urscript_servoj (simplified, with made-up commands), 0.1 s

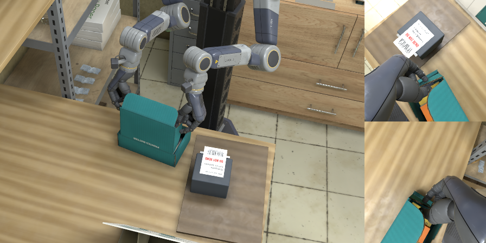R joints -45 43 44 73 -33 -88 91, 579 -42 1011, 24 56 -79, 17 -83 -53, 0, tips 15 41 125, 15 68 126, 7 44 74, -10 40 66, -21 39 59. L joints 23 38 -49 83 16 -96 125, 566 142 1010, 32 -51 -80, -4 -85 53, 0, tips 15 -41 124, 15 -67 126, 6 -43 75, -10 -40 66, -22 -39 60. Torso joints 748. Base. Camera 1517 553 2174, -62 -26 -74, -45 89 6
right: servoj([-0.7893, 0.7490, 0.7691, 1.2776, -0.5735, -1.5308, 1.5893])
right: rq_move(255)
right: set_thumb([0.015, 0.041, 0.125])
right: set_index([0.015, 0.068, 0.126])
right: set_middle([0.007, 0.044, 0.074])
right: set_ring([-0.010, 0.040, 0.066])
right: set_little([-0.021, 0.039, 0.059])
left: servoj([0.3981, 0.6682, -0.8500, 1.4415, 0.2845, -1.6705, 2.1760])
left: rq_move(255)
left: set_thumb([0.015, -0.041, 0.124])
left: set_index([0.015, -0.067, 0.126])
left: set_middle([0.006, -0.043, 0.075])
left: set_ring([-0.010, -0.040, 0.066])
left: set_little([-0.022, -0.039, 0.060])
set_torso([0.748])
set_base([0.000, 0.000, 0.0000])

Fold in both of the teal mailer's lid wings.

right: servoj([-0.8026, 0.7300, 0.7690, 1.2961, -0.5664, -1.5137, 1.5920])
right: rq_move(254)
right: set_thumb([0.015, 0.046, 0.123])
right: set_index([0.016, 0.058, 0.124])
right: set_middle([0.006, 0.044, 0.072])
right: set_ring([-0.010, 0.041, 0.064])
right: set_little([-0.021, 0.039, 0.058])
left: servoj([0.4031, 0.6583, -0.8586, 1.4496, 0.2727, -1.6575, 2.1733])
left: rq_move(254)
left: set_thumb([0.016, -0.046, 0.122])
left: set_index([0.016, -0.057, 0.124])
left: set_middle([0.006, -0.043, 0.072])
left: set_ring([-0.010, -0.040, 0.064])
left: set_little([-0.021, -0.039, 0.058])
set_base([0.000, 0.000, -0.0001])
